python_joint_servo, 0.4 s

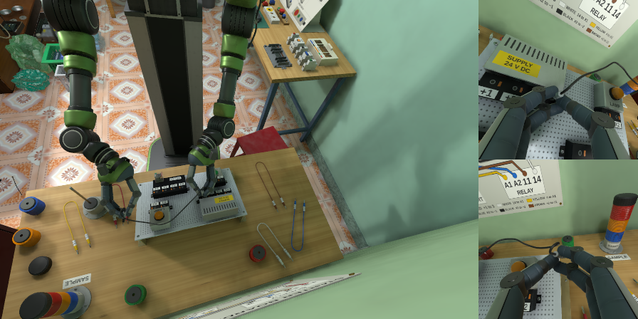R joints -1 -10 72 95 -53 -9, 526 -96 161, 91 24 -34, 23 -97 -6, 0, tips 0 -8 145, 12 7 146, -12 -1 143. L joints -12 -16 65 140 -42 -27, 456 113 112, 91 -3 -42, 14 -92 37, 0, tips 0 5 144, 12 -8 147, -12 2 142. Torso joints 839. Base. Camera 733 118 801, -49 16 -86, 9 99 13
right.servo_j([-0.014, -0.169, 1.254, 1.654, -0.928, -0.164])
right.gripper.move(0.000)
right.move_thumb(0.000, -0.008, 0.145)
right.move_index(0.012, 0.007, 0.146)
right.move_middle(-0.012, -0.001, 0.143)
left.servo_j([-0.216, -0.280, 1.142, 2.449, -0.741, -0.478])
left.gripper.move(0.000)
left.move_thumb(0.000, 0.005, 0.144)
left.move_index(0.012, -0.008, 0.147)
left.move_middle(-0.012, 0.002, 0.142)
torso.move(0.839)
base.move(0.000, 0.000, 0.000)

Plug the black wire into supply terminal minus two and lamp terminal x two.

right.servo_j([-0.015, -0.167, 1.253, 1.654, -0.927, -0.162])
right.move_thumb(0.000, 0.005, 0.139)
right.move_index(0.012, -0.012, 0.136)
right.move_middle(-0.012, -0.006, 0.140)
left.servo_j([-0.192, -0.268, 1.119, 2.423, -0.758, -0.462])
left.move_thumb(0.000, -0.019, 0.130)
left.move_index(0.012, 0.025, 0.126)
left.move_middle(-0.012, 0.016, 0.133)
